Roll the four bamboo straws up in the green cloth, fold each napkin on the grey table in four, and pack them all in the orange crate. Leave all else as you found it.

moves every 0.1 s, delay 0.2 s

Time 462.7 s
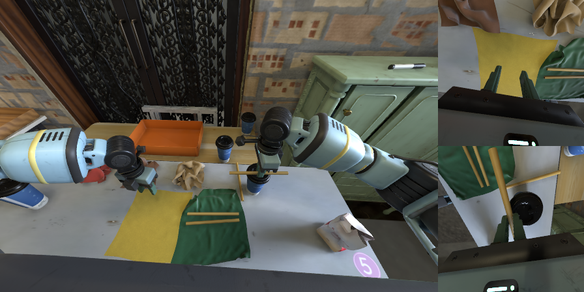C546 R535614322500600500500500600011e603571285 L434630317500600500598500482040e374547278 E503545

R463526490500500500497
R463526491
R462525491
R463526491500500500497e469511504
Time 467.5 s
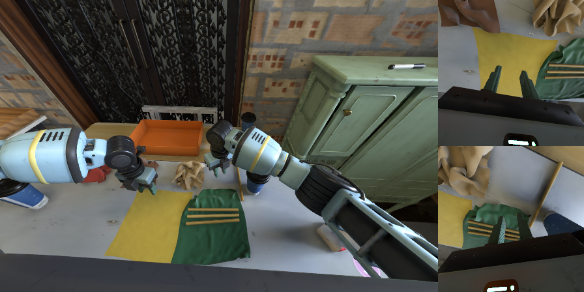C546 R502633337500600500589500546026e563583291 L434630317500600500598500482040e374547278 E503545

R518502521500515500500
R517501522500515500500
R517502522500515500500
R517501521501514500500
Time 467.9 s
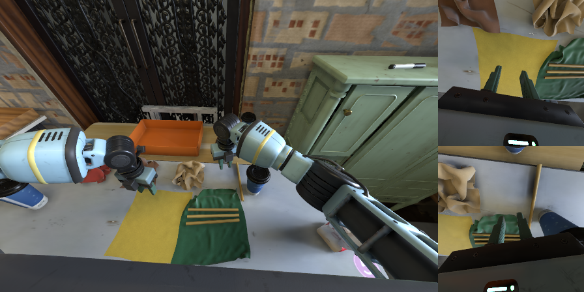C546 R508632346500600499597500524026e563580292 L434629317500600500598500482040e373547277 E503545

R518501521501515500500
R517503520500514500500
R517513513500509500500
R517524505
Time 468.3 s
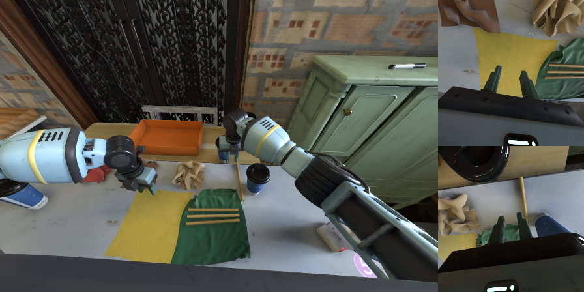C546 R515633354500600500600500505026e562578293 L434629317500600500598500482040e373547277 E503545

R518529502
R517527501
R510516500
R503506500
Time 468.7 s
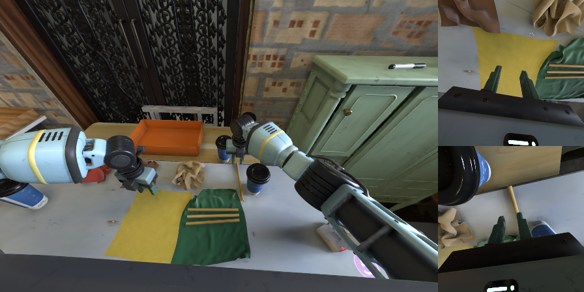C546 R523643358500600500600500497026e563580292 L434630317500600500598500482040e373547277 E503545

hold
hold
R501517500
R502532500
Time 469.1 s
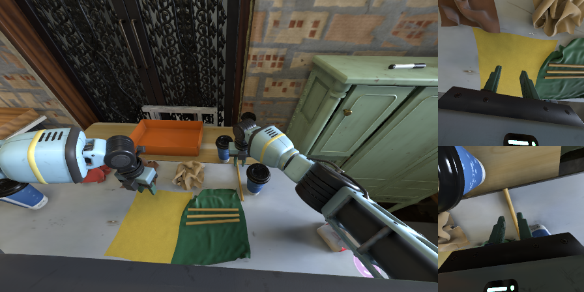C546 R525646358500600500600500497026e564582292 L434629317500600500598500482040e374547277 E503545

R501530499
R500517500
R500512500
R501511499
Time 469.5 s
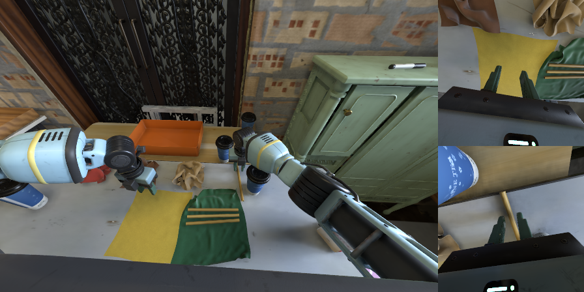C546 R525656358500600500600500497026e559584290 L434630317500600500598500482040e374547277 E503545

R500507499
hold
hold
R500500500500500500493
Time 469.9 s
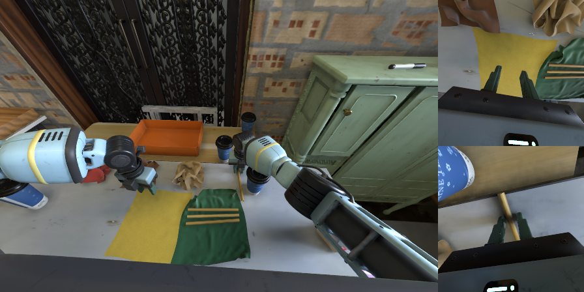C546 R525660358500600500600500497026e557585290 L434630317500600500598500482040e373547277 E503545

hold
hold
hold
R500500500500500500493
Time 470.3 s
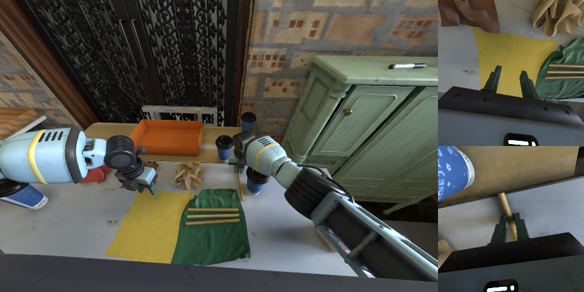C546 R525660358500600500600500497019e557585290 L434630317500600500598500482040e373547277 E503545

hold
R500500500500500500494
hold
hold
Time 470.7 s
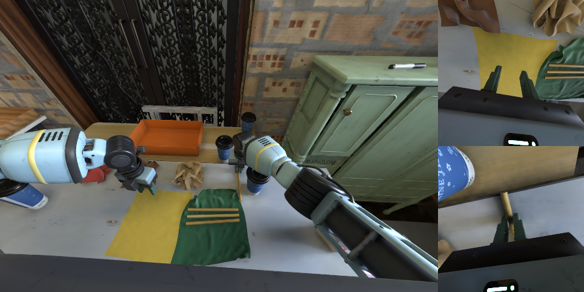C546 R525660358500600500600500497011e557585290 L434630317500600500598500482040e373547277 E503545

hold
R499489501
R499478501
R499472501
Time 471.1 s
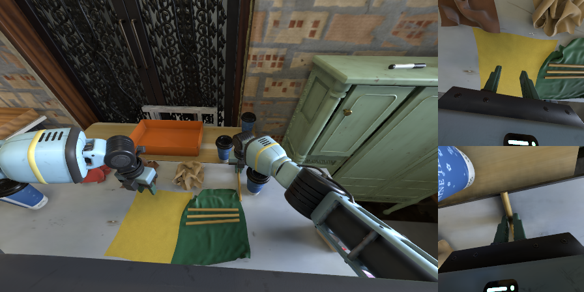C546 R525659357500600500600500497011e557585290 L434630317500600500598500482040e373547277 E503545

R497474499e511491504
R485475496
R474478492
R468480489
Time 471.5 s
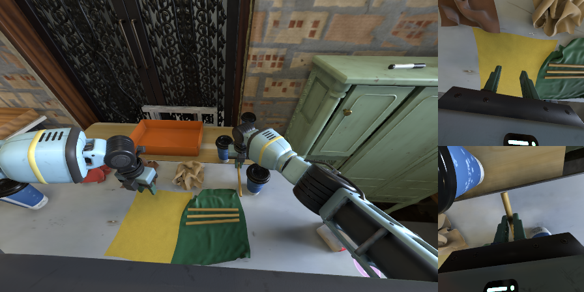C546 R524648358500600500600500497011e562583291 L434630317500600500598500482040e373548278 E503545

R469480489500499500500
R470487481500495500500
R472496473500490500500
R473501469499488500500
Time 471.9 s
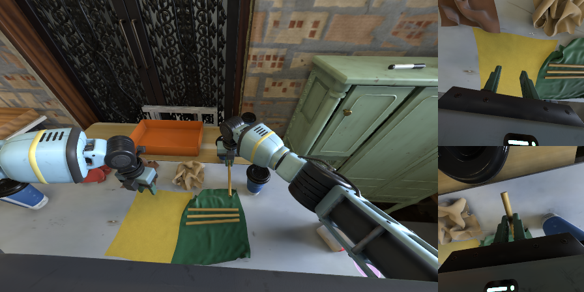C546 R511639353500600500600500498011e559581292 L434630317500600500598500482040e374547278 E503545

R473500469499488500500
R472500469500488500500e496506497
R472500469500488500500
R473500468499488500500
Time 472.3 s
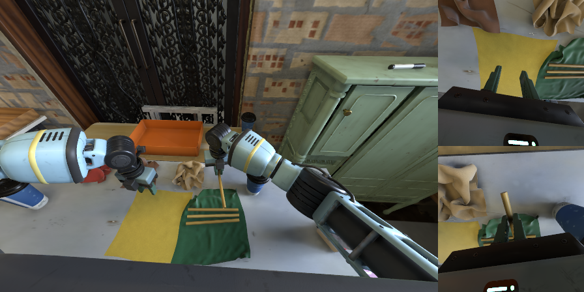C546 R500639341500600500599500514011e558585290 L434630317500600500598500482040e374547278 E503545

R474501469499487500500
R483502476500485500500
R493502481500483500500
R498503484500482500500
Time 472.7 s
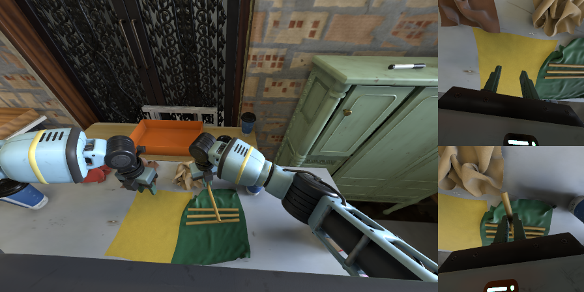C546 R488639328500600500595500532011e555587288 L434630317500600500598500482040e374547278 E503545

R499503485499482500500
R498503485499482500500
R498502484500482500500
R498503484500482500500
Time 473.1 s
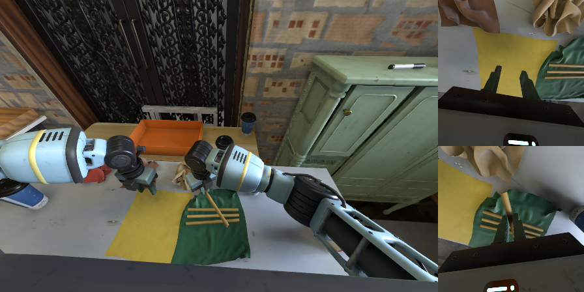C546 R486640319500600500581500558011e556589288 L434630317500600500598500482040e374547278 E503545

R498503485499483500500
R498503485499483500500e504499501
R498503484500482500500e505498502
R498502484500482500500
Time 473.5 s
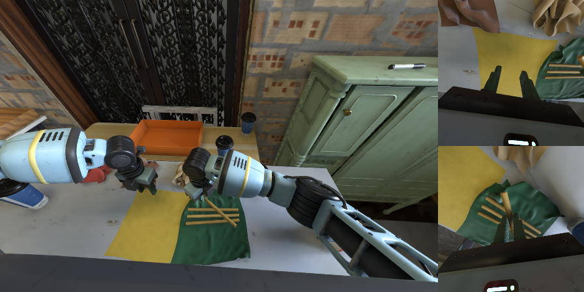C546 R485642312500600500563500578011e558590287 L434630317500600500598500482040e374547278 E503545

R498502484500482500500
R498502484500482500500
R498503485500482500500
R498503485499482500500
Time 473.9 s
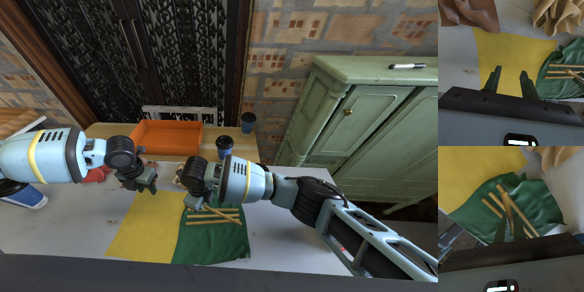C546 R484642306500600500542500591011e559590287 L434630317500600500598500482040e373547277 E503545

R498503484499482500500
R498503484500482500500
R497505484500483501500
R498519482500490500500
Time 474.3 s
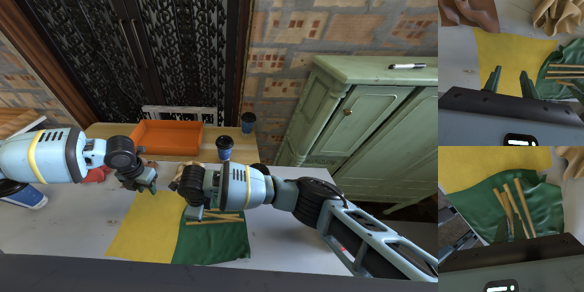C546 R483644298501600500513500599011e560590287 L434630317500600500598500482040e373547277 E503545

R500532481
R500524488500500500500
R500508497
R500501500
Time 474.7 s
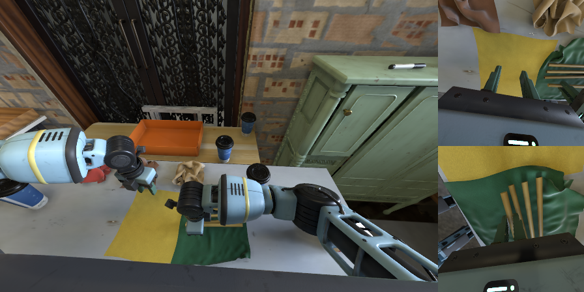C546 R483653290501600500500500600011e559594285 L434630317500600500598500482040e374547277 E503545

hold
hold
hold
R499505500
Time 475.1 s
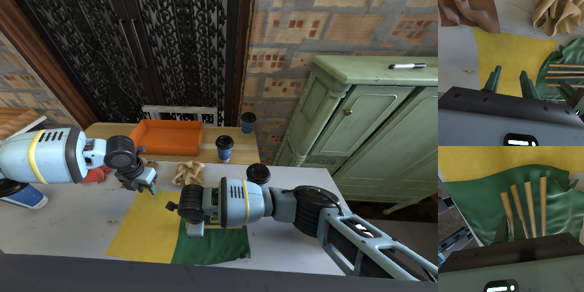C546 R483654290500600500500500600011e560595284 L434630317500600500598500482040e374547277 E503545

R498510499
R497512498
R497511498500500500514
R499507499
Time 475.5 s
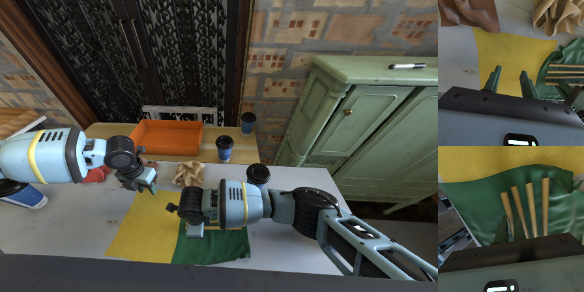C546 R482656290500600500500500600011e559596283 L434630317500600500598500482040e373547277 E503545

R500502500500500500506
R500500500
hold
hold
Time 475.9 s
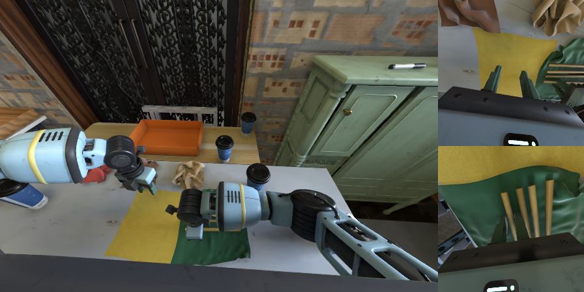C546 R481659290500600500500500600018e558597283 L434630317500600500598500482040e373547277 E503545

hold
hold
R501490501
R503481502500500500521
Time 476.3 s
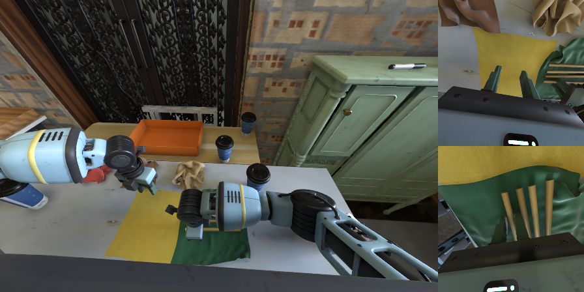C546 R481659290500600500500500600018e558597283 L434630317500600500598500482040e374547277 E503545

R507485506e508490507
R511495509500500500540
R513499510500500500527
R514499511500500500533
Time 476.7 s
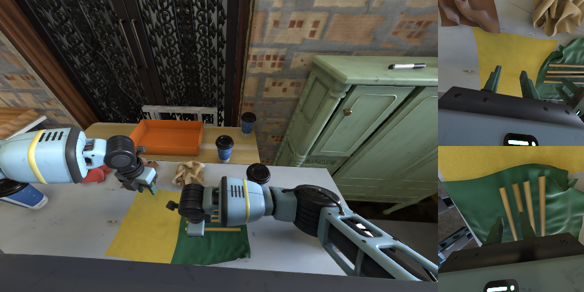C546 R484653291500600500500500600040e560595284 L434630317500600500598500482040e374547277 E503545

R513498511
R514499511500500500527
R513499511
R513500510
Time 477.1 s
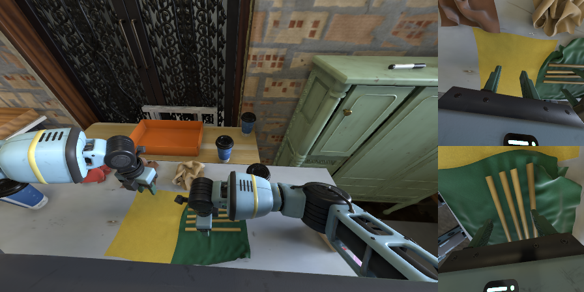C546 R489653296500600500500500600088e565593285 L434630317500600500598500482040e373547277 E503545

R508503506
R503507502
R500509500
R500509500
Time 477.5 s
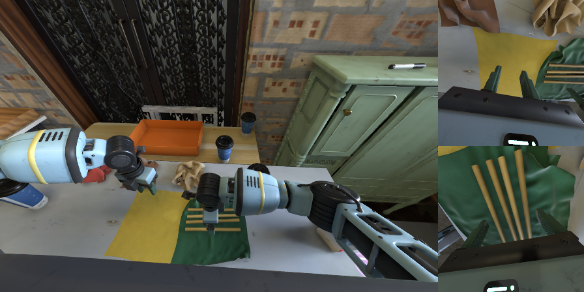C546 R494653299500600500500500600101e569592286 L434630317500600500598500482040e373547277 E503545

R500509500
R500508500
R500505500
hold
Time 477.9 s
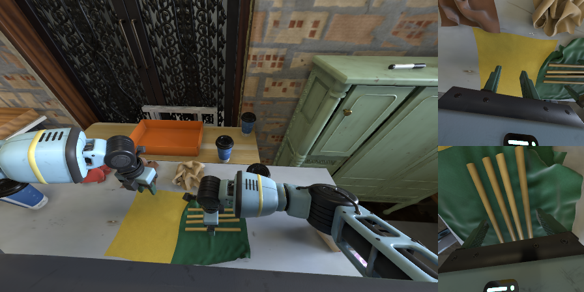C546 R494658299500600500500500600101e569594285 L434630317500600500598500482040e373547277 E503545

hold
hold
R500500501500500500494
R500500503500500500489
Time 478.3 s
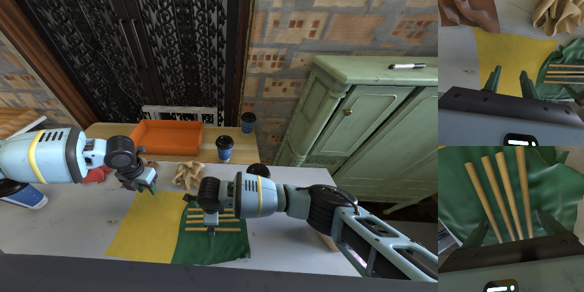C546 R494658299500600500500500600101e569594284 L434630317500600500598500482040e374547277 E503545

R500500504
R500500504500500500494
R500500503
R500500503500500500494
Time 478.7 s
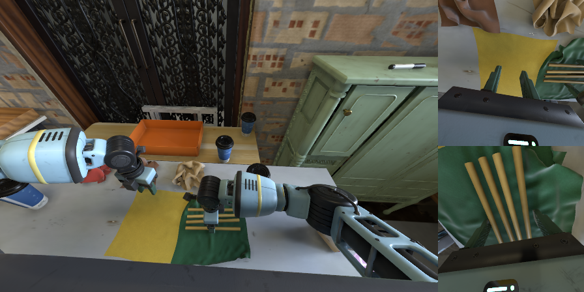C546 R494659300500600500500500600085e569594284 L434630317500600500598500482040e374547277 E503545

R500500504
R500500504500500500494
R500500503
R500500503500500500494
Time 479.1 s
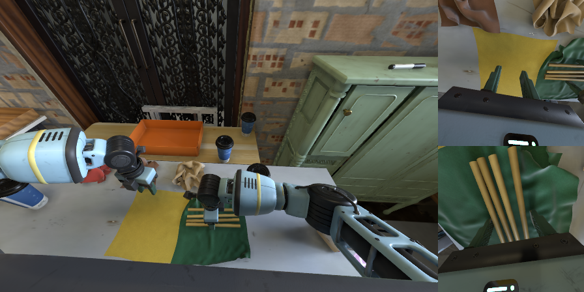C546 R494659302500600500500500600073e568594285 L434630317500600500598500482040e374547277 E503545

R500500504
R500500504500500500494
R500500503
R500500503500500500494
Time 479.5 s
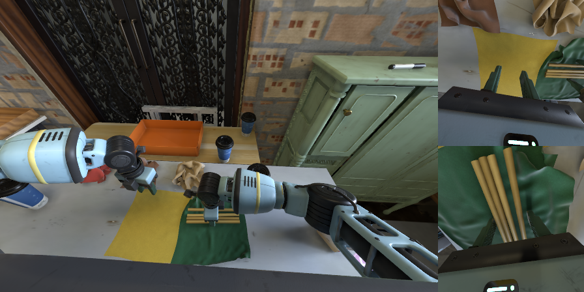C546 R494659303500600500500500600066e568594285 L434630317500600500598500482040e374547277 E503545

R500500504
R500500504500500500494
R499500503
R499500503
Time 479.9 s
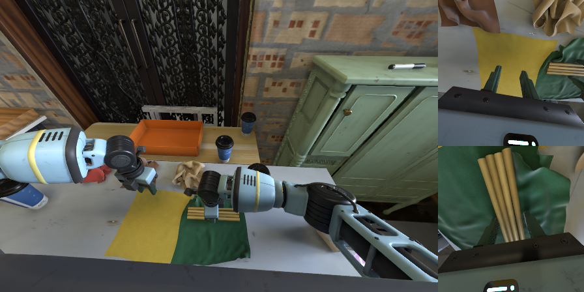C546 R494659305500600500500500600049e568593285 L434630317500600500598500482040e374547277 E503545

R500500502
hold
hold
hold
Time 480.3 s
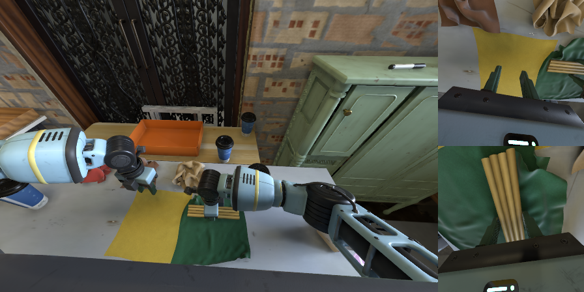C546 R494659306500600500500500600049e567593285 L434630317500600500598500482040e374547277 E503545

R500497500500500500507
R500490500
R503475501
R507464502500501500495
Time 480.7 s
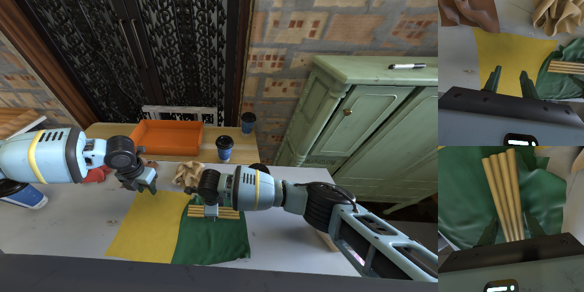C546 R494658306500600500500500600056e567593285 L434630317500600500598500482040e374547277 E503545

R515470503500506500500e517486506
R521482503500513500495
R525488503500516500500
R525489502500516500494
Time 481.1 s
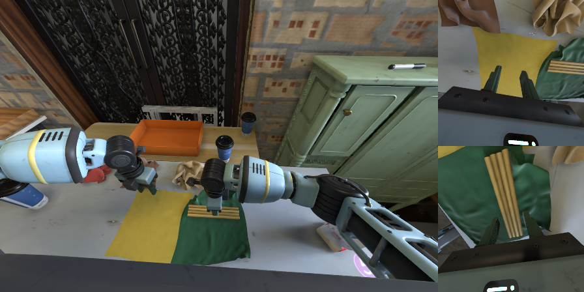C546 R498646307500600500507500600046e572588288 L434630317500600500598500482040e374547277 E503545

R525489502500515500500
R523489503500514500500
R514494502500509500500
R505498500
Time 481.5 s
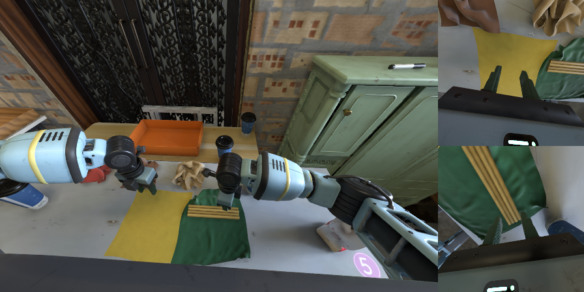C546 R509640308500600500530500595039e582587286 L434630317500600500598500482040e374547277 E503545

hold
hold
R506499493499496500500 L510501502500508500500
R513497485500492500500 L519502504500516500500
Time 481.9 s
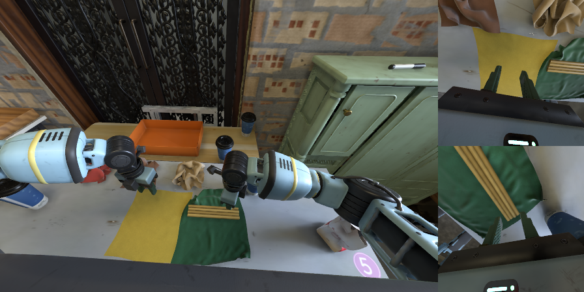C546 R512639308500600500535500594039e586587285 L434630317500600500598500482040e374547277 E503545

R517497482500491500500 L523502504500518500500
R517497481500491500500 L523502504500518500500
R516497481500491500500 L523502505500519500500
R515497482500491499500 L523502505500519500500e519498517
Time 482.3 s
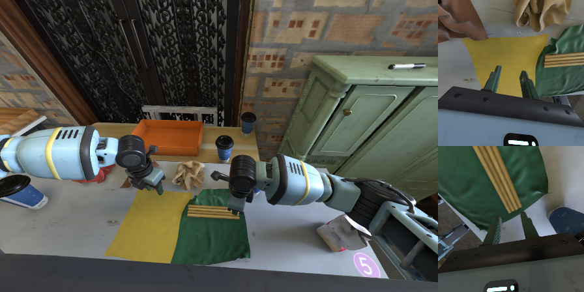C546 R517638302500600500525500597039e591587284 L442630318500600500592500461040e378548282 E503545

R516497482499491499500 L523503505500518500500
R516496482499491500500 L523502505500518500496
R516496481500490500500 L523502504500518500500
R515497482500491500500 L523503504500518499500
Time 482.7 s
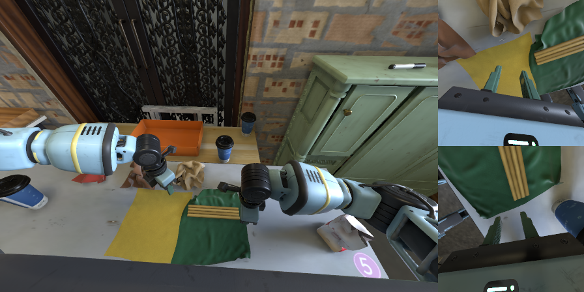C546 R523637295500600500513500599039e599586280 L451631320500600500580500440040e386548289 E503545

R513498487499495500500 L524505506500518499500
R511499492e511494495 L526507507501517500500
R510499495500500500500 L527507507501516500500
R510499495 L527507507500516500500
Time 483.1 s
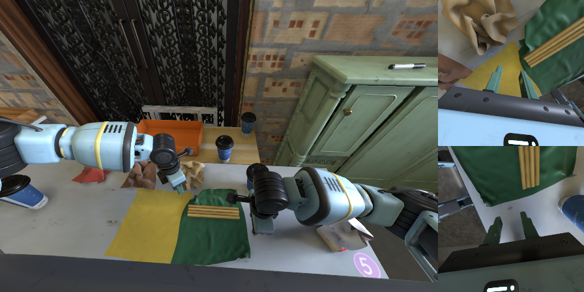C546 R530635287500600500501500600039e606584277 L463633322500600500558500418036e395549295 E503545

R509500494 L526508507500516500500e527504512
R509499494 L526508507500516500500
R510499494 L527507507500517500500
R510499494 L527508507500517500500
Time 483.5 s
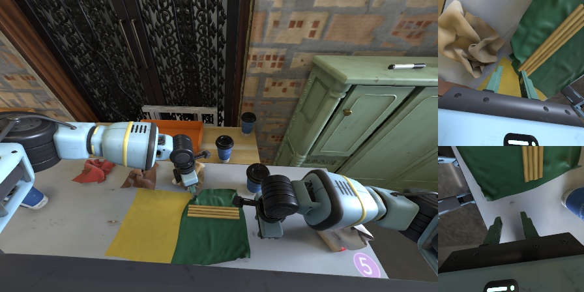C546 R534635285500600500501500600039e610583275 L474637325500600500536500407036e406552301 E503545

R509499494 L527508507501516500500
R509499494 L526508508501516499500
R510499494 L526507508500516499500
R509500495 L526510507500515500500
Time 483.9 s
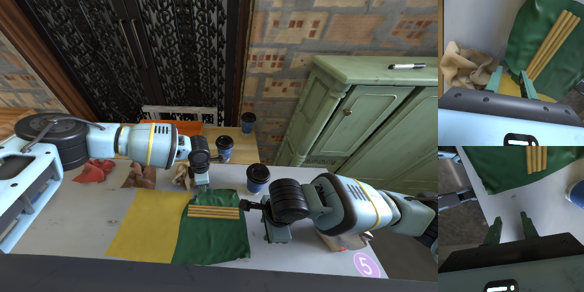C546 R538635282500600500501500600039e614582272 L486640328500600500512500401036e418555304 E503545

R505500497 L526521505501510500500e531513502
L522531502e529518500
L513523501
R500500500
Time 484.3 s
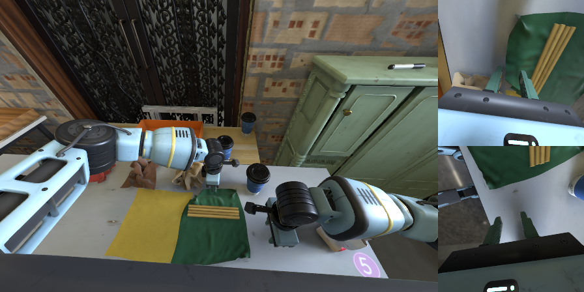C546 R541635281500600500501500600039e617581269 L496645331500600500494500400036e430560306 E503545

hold
hold
L500511501500500500495
L500521502
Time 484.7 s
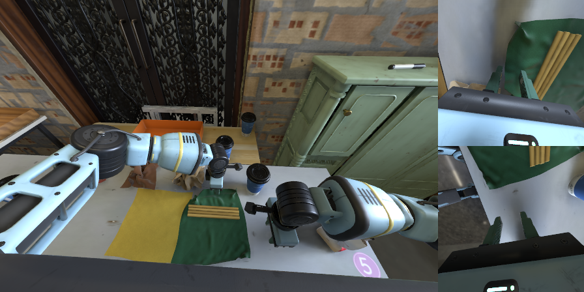C546 R541635281500600500501500600039e618581269 L500651331500600500494500400036e434563305 E503545

L500519501
L500510501
L500506500
L500506499
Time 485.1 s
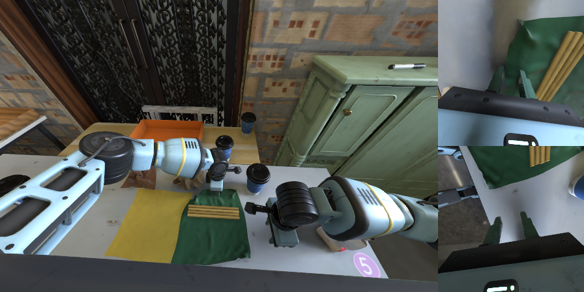C546 R541635281500600500501500600039e618581269 L499657331500600500494500400031e436568304 E503545

L500504500
hold
hold
L500504499500500500495
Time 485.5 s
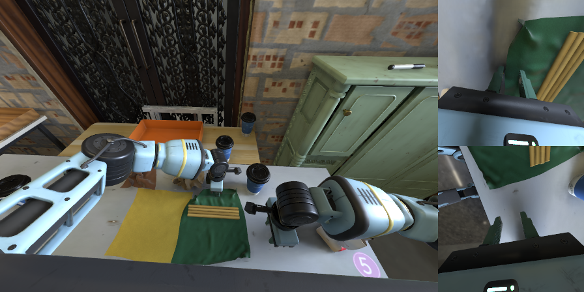C546 R541635281500600500501500600039e618581269 L500659332500600500494500400031e437569304 E503545

L500504498500500500491
L499504497
L499504497500500500494
L499504496
